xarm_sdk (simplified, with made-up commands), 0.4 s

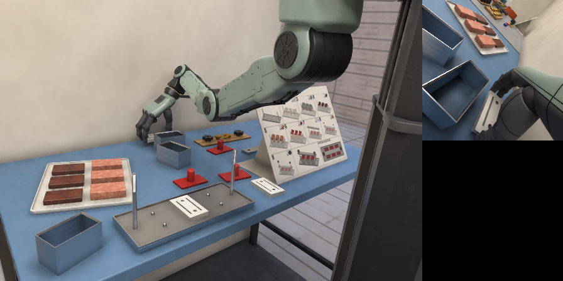R 636 -394 38, 11 -4 -99, 47 88 1, 89, tips 20 3 149, 31 112 150, 8 112 150, -13 49 70. Base. Camera 46 655 448, 30 -89 -33, -94 -34 6
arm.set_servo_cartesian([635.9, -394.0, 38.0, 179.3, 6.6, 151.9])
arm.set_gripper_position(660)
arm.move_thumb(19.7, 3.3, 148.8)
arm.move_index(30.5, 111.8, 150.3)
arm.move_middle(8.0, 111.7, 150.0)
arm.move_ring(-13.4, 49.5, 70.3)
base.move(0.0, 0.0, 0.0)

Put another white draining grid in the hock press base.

arm.set_servo_cartesian([647.8, -368.5, 105.9, 179.3, 6.7, 143.0])
arm.set_gripper_position(549)
arm.move_thumb(19.7, 19.6, 149.7)
arm.move_index(30.4, 104.1, 150.9)
arm.move_middle(8.0, 103.7, 149.8)
arm.move_ring(-13.4, 52.2, 67.6)
base.move(0.1, 0.0, 0.0)
